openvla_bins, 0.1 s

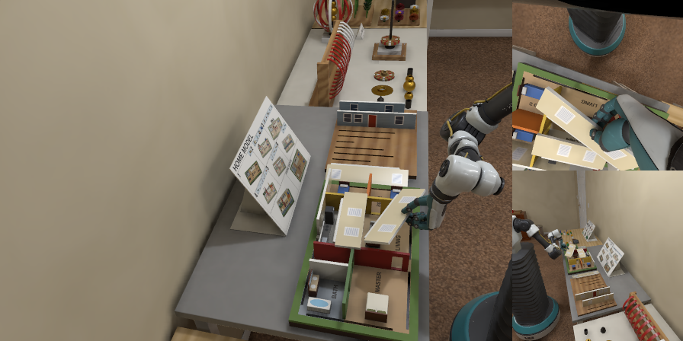R 412 117 1233, -63 18 76, 54 81 25, 2, tips 16 40 123, 23 58 125, 5 57 125, -10 40 60, -21 39 54. Base. Camera 1078, -12 -77 -62

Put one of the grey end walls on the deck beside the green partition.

127 131 122 123 142 129 0 128 128 128 128 128 128 128 128 128 128 128 128 128 128 128 128 128 128
